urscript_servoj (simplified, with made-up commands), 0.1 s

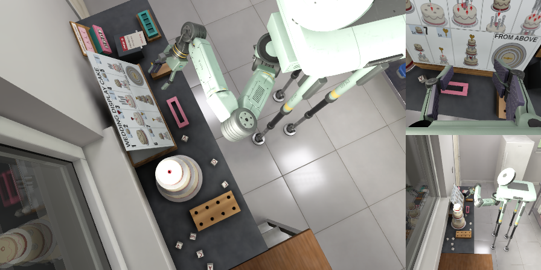R joints -56 111 67 136 103 99 -98, 669 -47 218, 66 22 -72, 30 -95 -1, 74. Torso joints 617. Base. Camera 610 451 1287, -5 -21 -98, -97 25 0
servoj([-0.9688, 1.9309, 1.1701, 2.3679, 1.7999, 1.7249, -1.7158])
rq_move(98)
set_torso([0.617])
set_base([0.000, 0.000, 0.0000])

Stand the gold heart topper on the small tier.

servoj([-0.8230, 1.9090, 1.2618, 2.3796, 1.8607, 1.7365, -1.8072])
